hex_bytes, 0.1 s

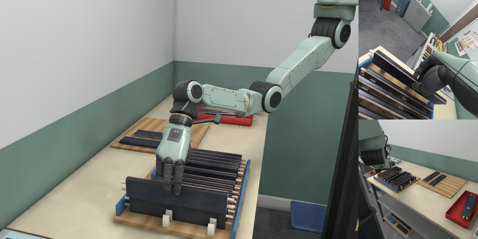R -1 476 821, -7 100 2, -28 0 -96, 11, tips 20 40 148, 31 70 150, 8 70 150, -13 51 68. Base. Camera 1443, 1 33 94, 100 -2 0

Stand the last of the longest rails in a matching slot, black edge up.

802804852800800800FFF800800800800800800800800800800800800800800800
